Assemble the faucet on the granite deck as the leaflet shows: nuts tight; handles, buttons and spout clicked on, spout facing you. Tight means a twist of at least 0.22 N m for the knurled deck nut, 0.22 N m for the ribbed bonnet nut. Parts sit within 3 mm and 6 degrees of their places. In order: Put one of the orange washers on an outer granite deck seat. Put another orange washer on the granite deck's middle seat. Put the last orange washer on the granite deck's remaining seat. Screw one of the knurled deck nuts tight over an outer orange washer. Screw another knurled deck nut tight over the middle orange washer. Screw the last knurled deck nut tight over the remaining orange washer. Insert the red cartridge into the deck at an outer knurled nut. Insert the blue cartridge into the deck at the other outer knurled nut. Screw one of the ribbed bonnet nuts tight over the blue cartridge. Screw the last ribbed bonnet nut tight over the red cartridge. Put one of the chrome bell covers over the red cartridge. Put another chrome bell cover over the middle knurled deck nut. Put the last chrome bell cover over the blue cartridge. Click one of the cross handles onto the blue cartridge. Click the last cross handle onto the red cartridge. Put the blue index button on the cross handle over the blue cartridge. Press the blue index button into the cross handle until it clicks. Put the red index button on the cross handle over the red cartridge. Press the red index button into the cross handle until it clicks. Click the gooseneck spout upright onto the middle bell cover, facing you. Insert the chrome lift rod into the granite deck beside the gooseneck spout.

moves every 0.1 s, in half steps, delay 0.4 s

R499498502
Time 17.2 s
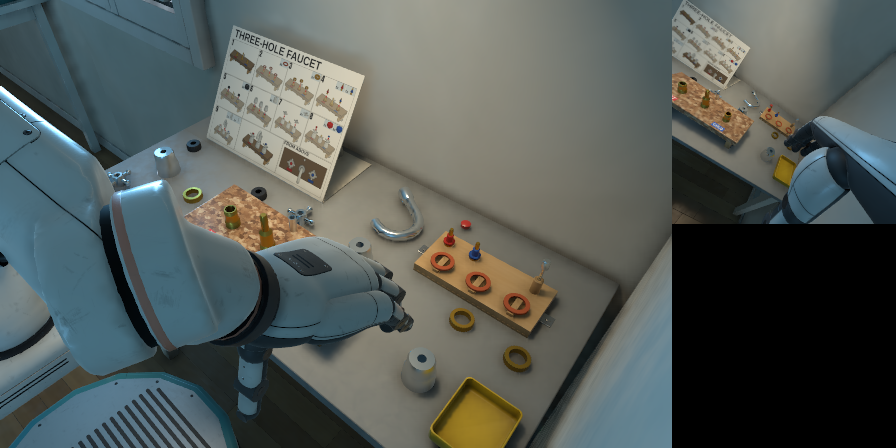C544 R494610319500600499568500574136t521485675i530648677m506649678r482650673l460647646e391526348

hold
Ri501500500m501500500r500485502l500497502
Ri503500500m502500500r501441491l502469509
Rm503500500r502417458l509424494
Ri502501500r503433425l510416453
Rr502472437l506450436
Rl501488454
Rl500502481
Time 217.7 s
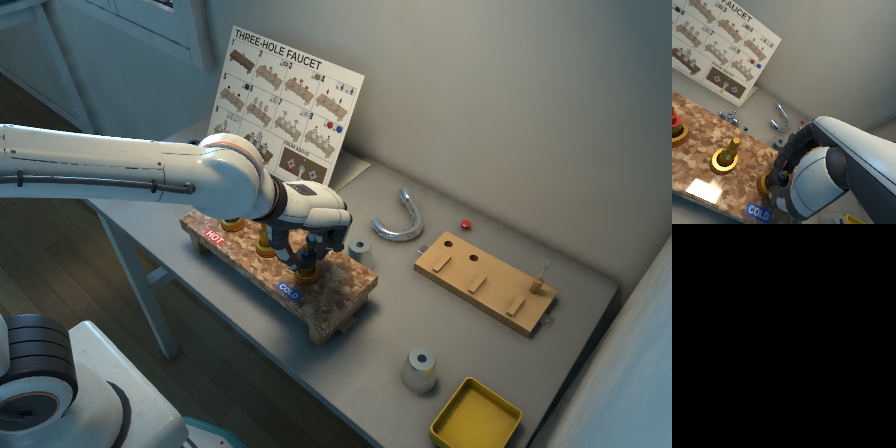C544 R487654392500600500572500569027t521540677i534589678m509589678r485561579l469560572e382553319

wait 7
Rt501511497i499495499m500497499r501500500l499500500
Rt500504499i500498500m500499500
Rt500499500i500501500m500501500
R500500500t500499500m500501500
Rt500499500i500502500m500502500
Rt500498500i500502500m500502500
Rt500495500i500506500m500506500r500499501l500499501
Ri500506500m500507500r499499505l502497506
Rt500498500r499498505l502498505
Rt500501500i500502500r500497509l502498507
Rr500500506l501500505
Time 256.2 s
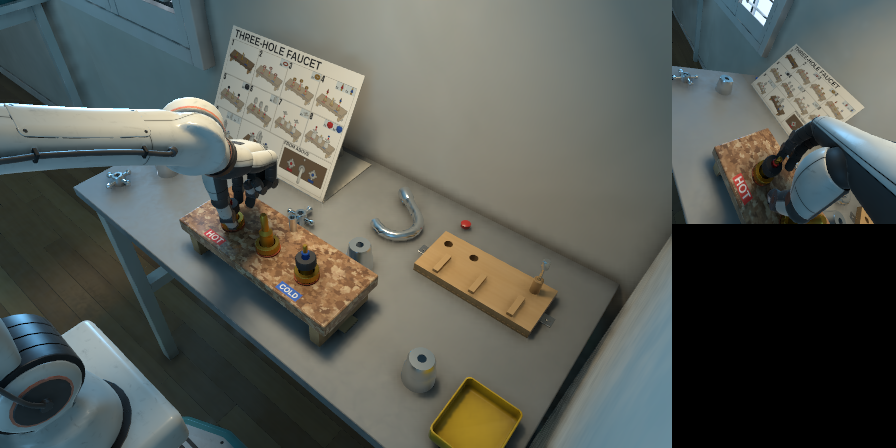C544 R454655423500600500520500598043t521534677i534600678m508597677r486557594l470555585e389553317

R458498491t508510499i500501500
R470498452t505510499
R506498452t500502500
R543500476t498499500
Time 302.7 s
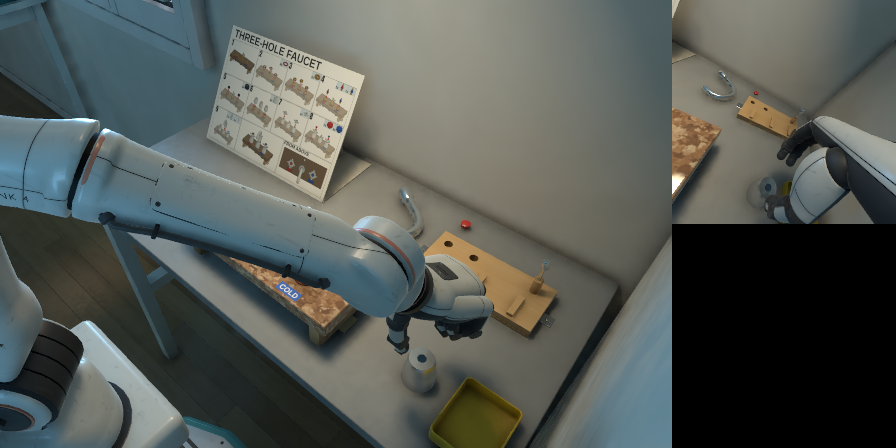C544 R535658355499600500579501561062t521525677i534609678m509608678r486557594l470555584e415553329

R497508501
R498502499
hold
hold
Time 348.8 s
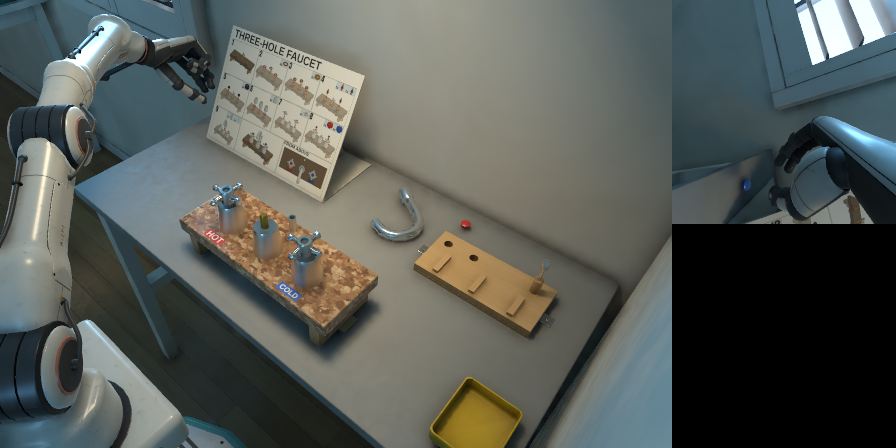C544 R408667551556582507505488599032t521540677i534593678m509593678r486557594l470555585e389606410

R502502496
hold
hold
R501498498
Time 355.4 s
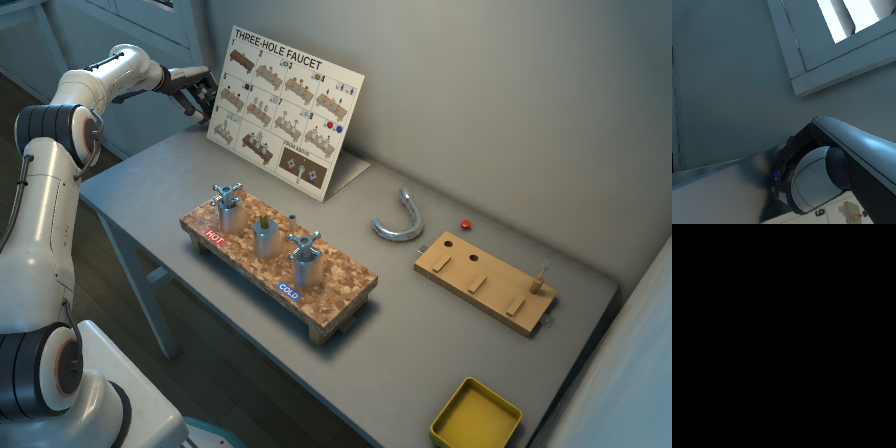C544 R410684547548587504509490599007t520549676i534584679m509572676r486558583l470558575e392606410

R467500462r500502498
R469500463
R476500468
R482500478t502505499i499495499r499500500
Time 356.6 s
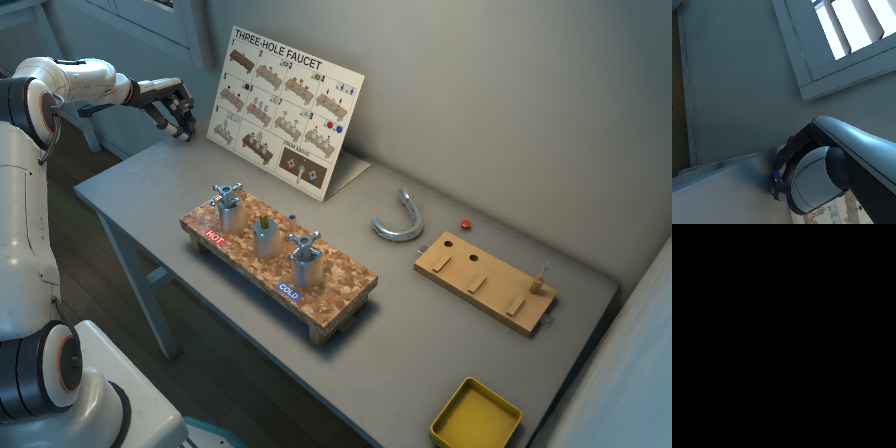C544 R396684531548587504509491599011t520547677i534585679m509573676r486560580l469559572e386590401

Rt501499500m500507501r500499504l500499503
Ri499500500r500500503l500500502
Ri500497500r500500503l501500502
R501496498502504505500i500496500r500500503l501500502
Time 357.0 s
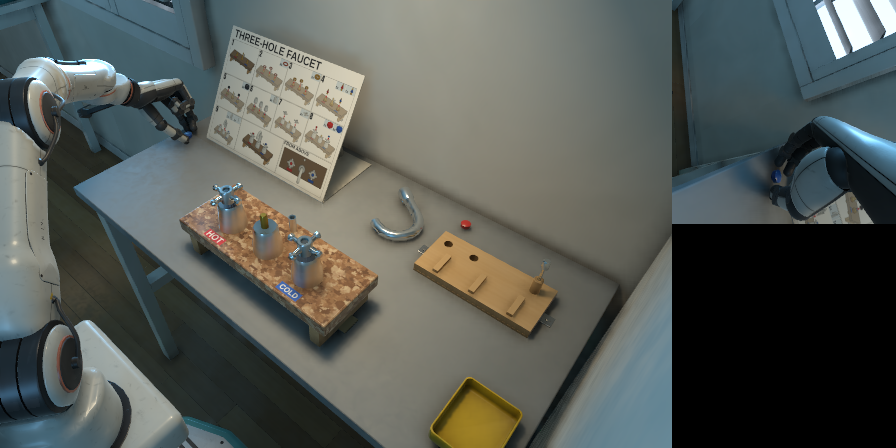C544 R396684531548588503509491599031t520539677i534594678m509589677r486558586l469556578e386590401

R504496497502508519500r500500503l501500502
R507494499501512530500r500500503l500500502
R508494497501512534500l500500502
R505496498501512534500l500499502
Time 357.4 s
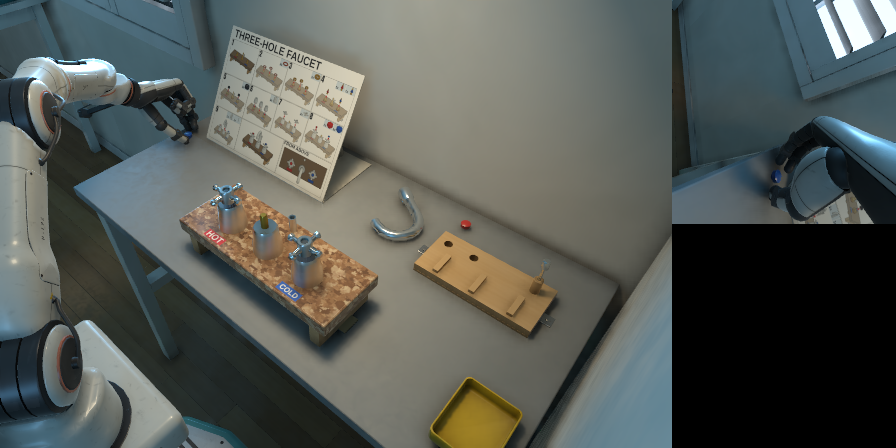C544 R396684531548588503510491599033t521540677i533595678m509593678r486558590l469557581e386590401

R508498497501514534500
R507498499503514535500l501499501
R508500497503512535500
R506500496502510528500
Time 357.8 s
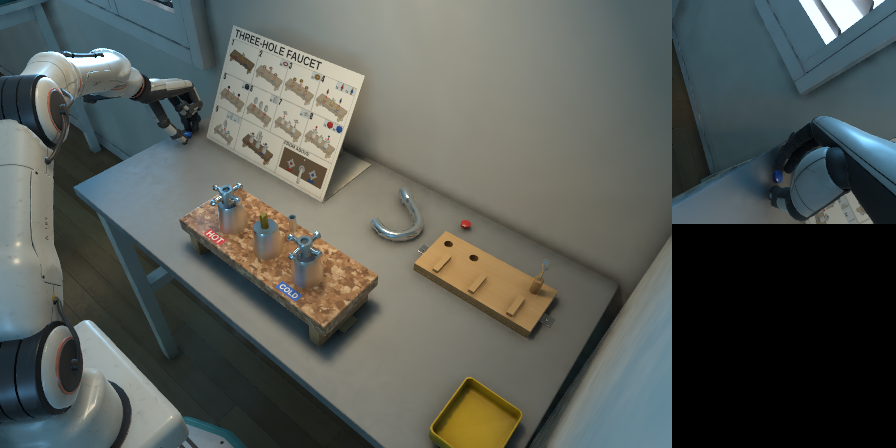C544 R396684531529596501520494598032t521540677i533594678m509593678r486558594l469556583e389589400

R504500497501506516500
hold
hold
hold
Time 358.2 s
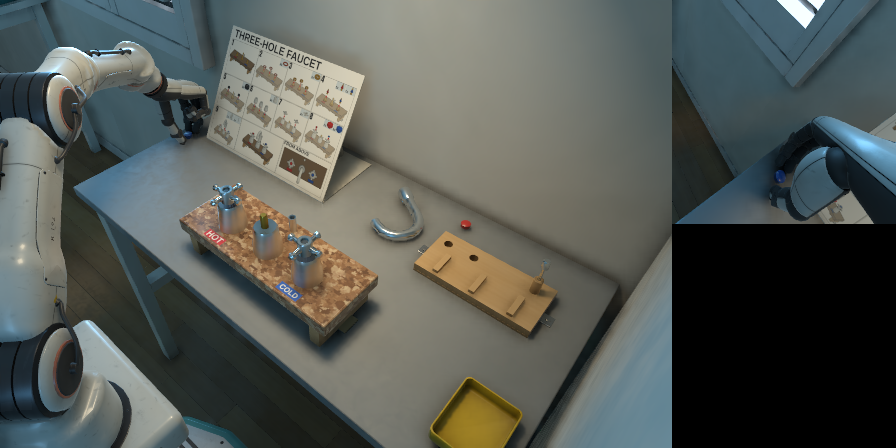C544 R397685531504600500530499595032t521540676i533594678m509593678r486557594l470555585e395588400

hold
Rt501499500
R501500498
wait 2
Rt501501500m500498500
Rt500504500i500497500m500495500
hold
Rt500505500i500497500m500495500
Rt500505500i500497500m500495500
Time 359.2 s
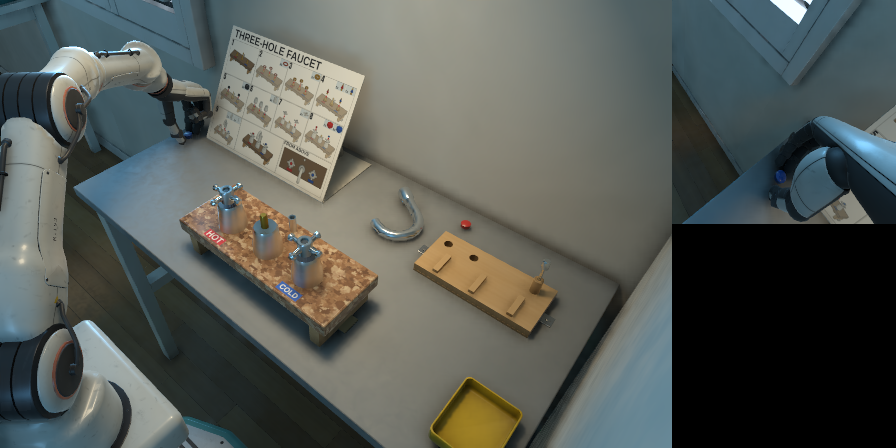C544 R397685531500600500532500595032t521539676i533594678m509593678r486557594l470555585e396588400

Ri500497500m500495500
Rt500505500i500497500m500495500
Rt500506500i500497501m500495500
Rt500506500i500497501m500495500
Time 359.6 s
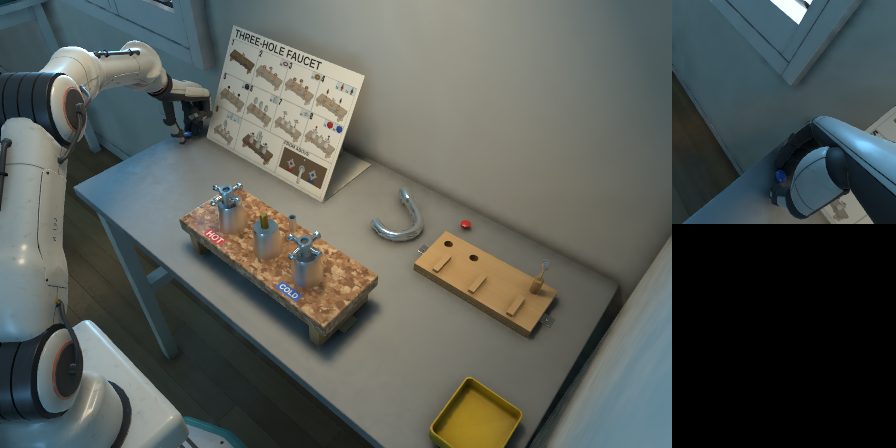C544 R397685531500600500532500595024t521542677i533590678m509587678r486557594l470555585e396588400

Rt500501499i500495500m500500499
Ri500493499m500501499
Ri500494499
Ri500498500
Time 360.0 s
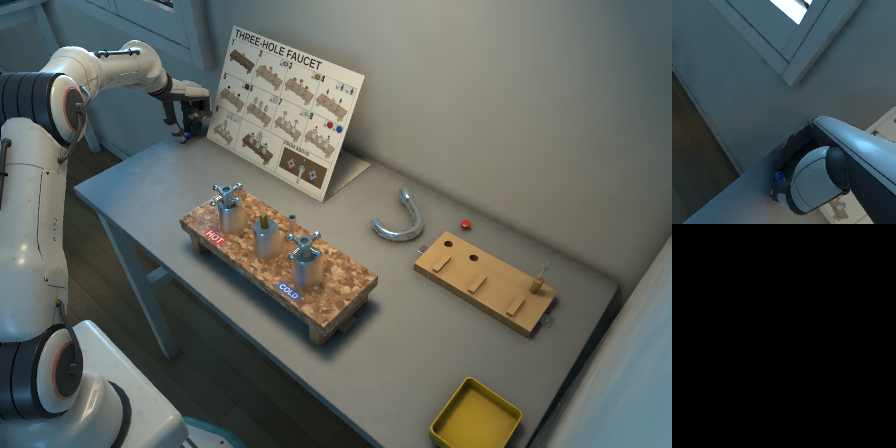C544 R397685531500600500532500595017t521545678i533586678m509581678r486557594l470555585e396588400

Rt501508498i499499499m500497499r500500499l500501499
Rt501515496i499496498m500494497r500500496l501501497
Rt502520494i499493497m500492496l501501496
Rt502518495i499492497r500500496l501501496
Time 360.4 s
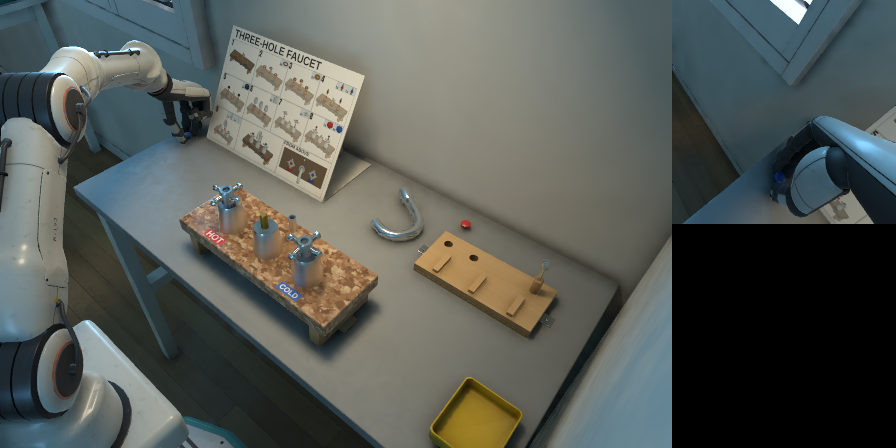C544 R397685531500600500532500595015t521544677i534580678m509582678r486557594l470555585e396588400

Rr500500496l501501496
Rt501516495r500500496
Rr500501496l500500497
Rr499501496l500500497
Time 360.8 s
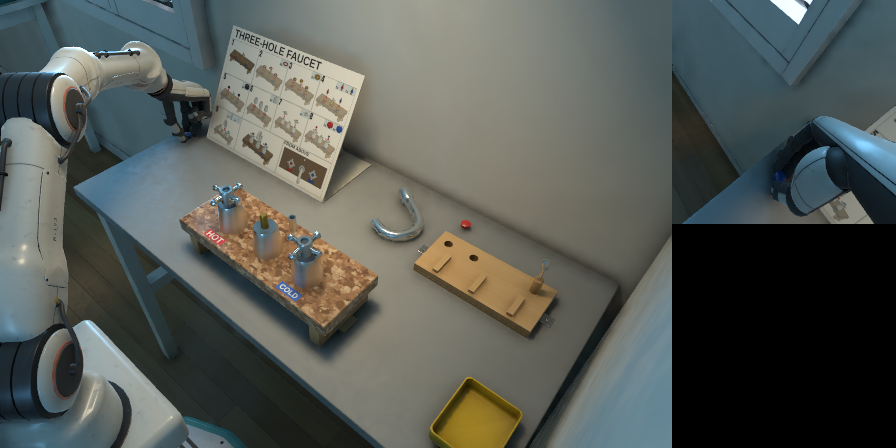C544 R397685531500600500532500595012t522547676i534581678m509581677r486557590l470556581e396588400

R501496498
R499480497m499492497r500501496l500501497
R499456497
R499430497
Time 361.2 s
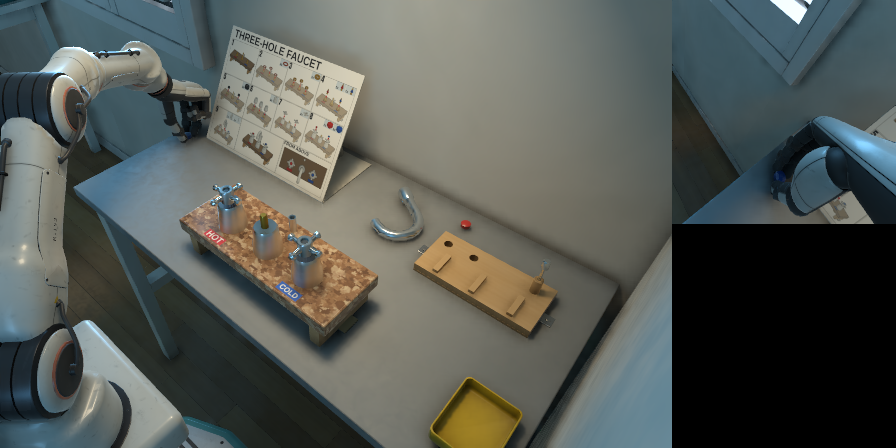C544 R397685531500600500532500595012t522548676i534581677m509581677r486558585l470557577e396588400

R503418495500498500500r499502498l500501499
R513420478
R528428456500498500500
R541440435500498500500
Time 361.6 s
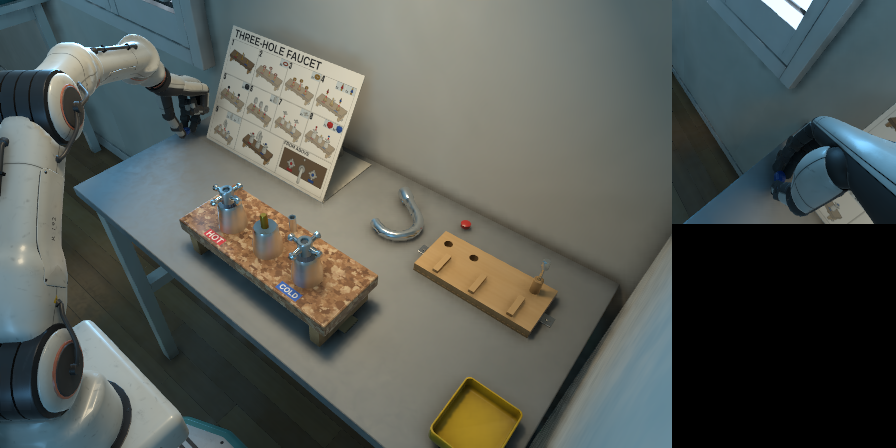C544 R397679531500600500532500595012t521548676i534581677m509581678r486559581l469558573e396586399

R550450420
R556460414497498501500
R557466410497496501500
R558472408
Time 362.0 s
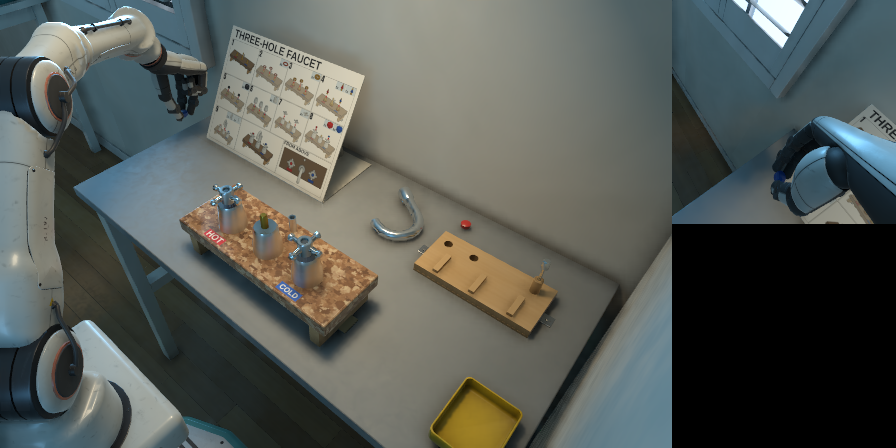C544 R399665527500600501531499595012t521548676i534581677m509581678r486560580l469559572e398578392

R558476408
R558476408497498501500
R558476408
R561476407496498500500
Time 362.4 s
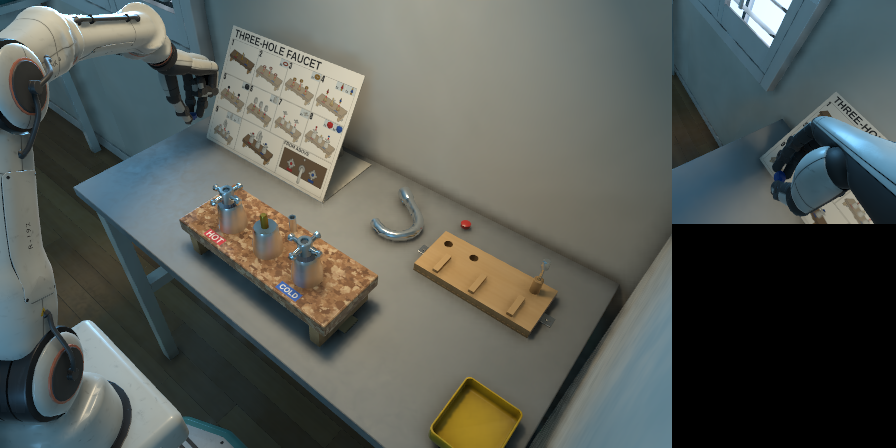C544 R413655507500600501529499596012t521548676i534580677m509581678r486560580l469559572e402565375

R558478408496498498500t503516496r500501499
R558476408498498499500
R558476408497498501500
R560476409496496500500
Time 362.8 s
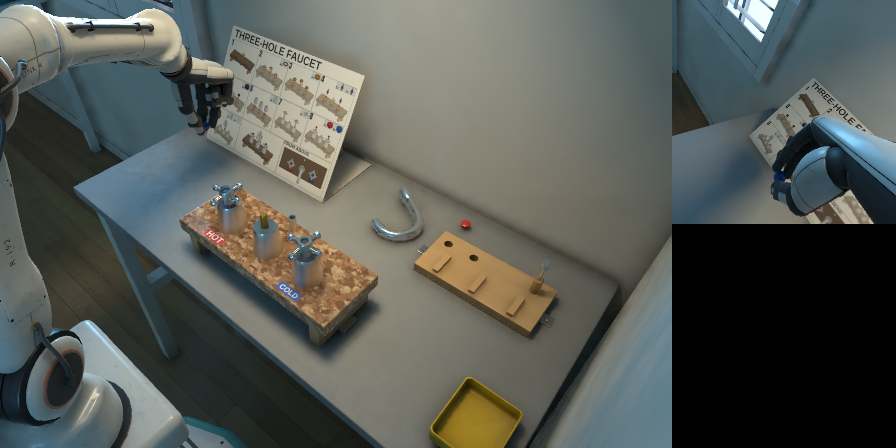C544 R425650488500600502528499596012t521548676i534580677m509581678r486560580l469559572e404556358

R560478409
R558476408497498501500
R558476408497498501500
R561476407
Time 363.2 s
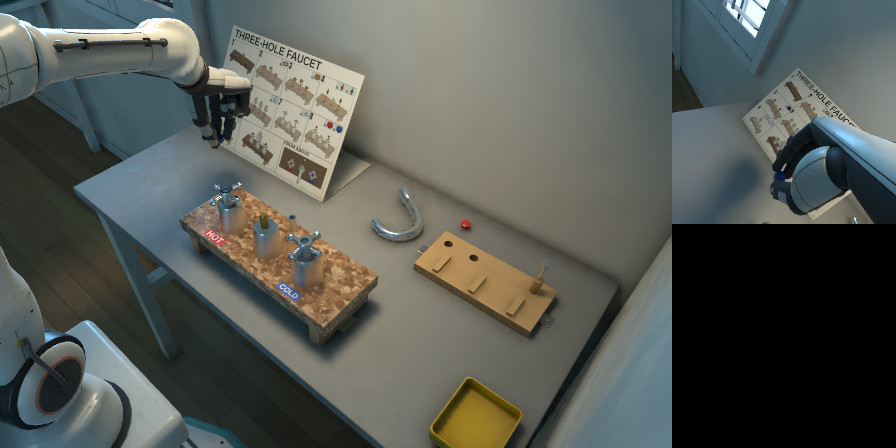C544 R438645468500600501526499597012t522548676i534581677m509581678r486561579l469559572e403552341

R561478407497498501500
R560478409
R560476409496498498500
R560476409496498498500
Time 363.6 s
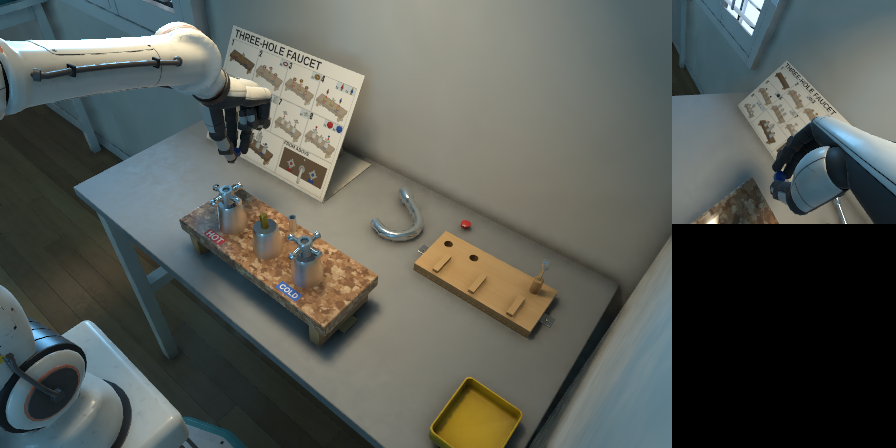C544 R451640449500600501524499597012t522548676i534581677m509581678r486561579l469559572e399551328

R557478410496498500500
R561480407496498500500
R560480409497498501500
R559482411497498501500
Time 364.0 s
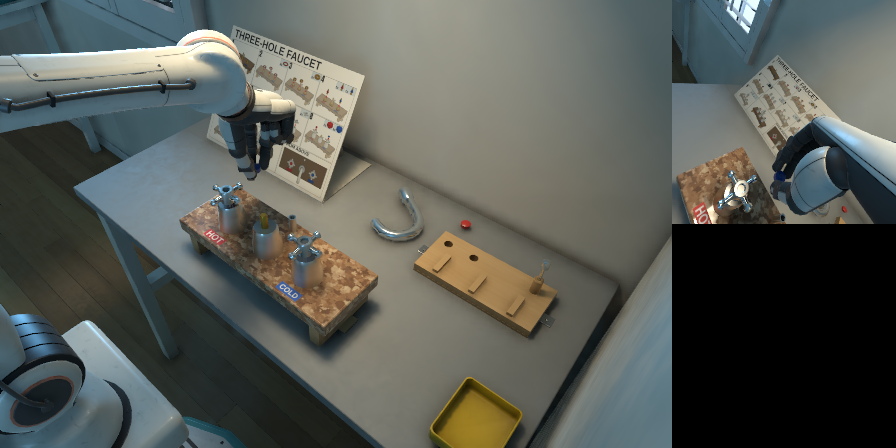C544 R463635429500600502523498597012t522548676i534581677m509581678r486561579l469559572e393552321

R558486413496498500500
R550496424496498500500
R542506438
R526522460
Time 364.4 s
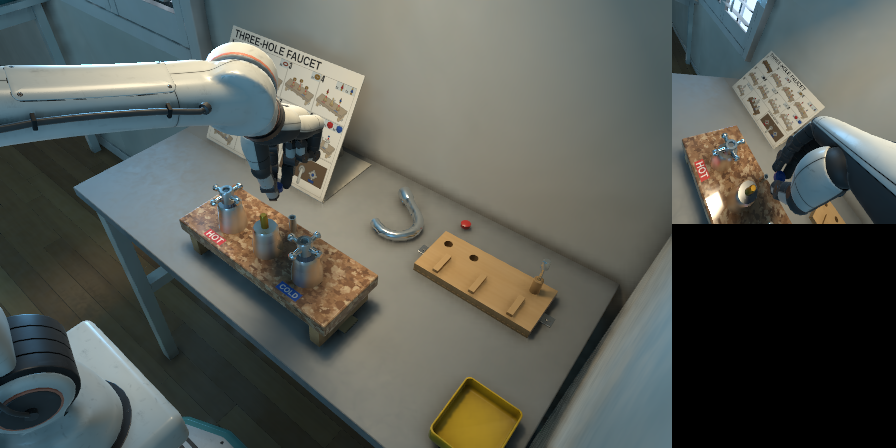C544 R476630410500600502521498598012t522548676i534581677m509581678r486561579l469559572e388552321

R513534482
R505538494
R501532498498498499500
R501518498
